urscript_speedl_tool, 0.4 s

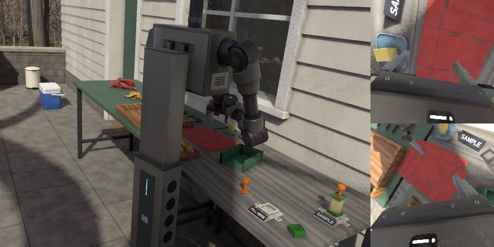R 229 539 1815, 4 76 65, 96 14 -23, 98. L 275 637 2022, 10 96 -25, -85 -4 -52, 110. Base. Camera 724, 3 31 95, 100 -9 0

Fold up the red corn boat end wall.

speedl(in_tool([-0.045, -0.063, 0.150, -0.10, -0.18, -0.08]), a=5) # right
rq_move(125) # right
speedl(in_tool([0.023, 0.001, 0.079, 0.01, -0.31, -0.01]), a=5) # left
rq_move(0) # left
set_base([0.000, 0.000, 0.000])
